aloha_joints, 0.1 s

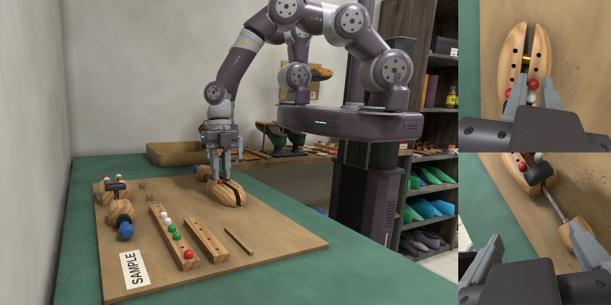R joints 19 -1 85 82 77 41 -157, 364 -141 87, 25 59 -77, 92 -39 -1, 94. L joints -29 45 22 83 -16 36 130, 447 15 77, 1 18 -98, 100 -4 0, 22. Torso joints 786. Base. Camera 778 733 298, -43 -88 -19, -90 44 3
[-0.505, 0.784, 0.376, 1.452, -0.272, 0.625, 2.268, 0.24, 0.323, -0.024, 1.476, 1.431, 1.337, 0.716, -2.732, 1.00, 0.786, 0.000, 0.000, 0.000]

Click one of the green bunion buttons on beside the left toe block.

[-0.445, 0.739, 0.350, 1.473, -0.257, 0.641, 2.043, 0.24, 0.322, -0.023, 1.476, 1.430, 1.338, 0.715, -2.731, 1.00, 0.786, 0.000, 0.000, 0.000]
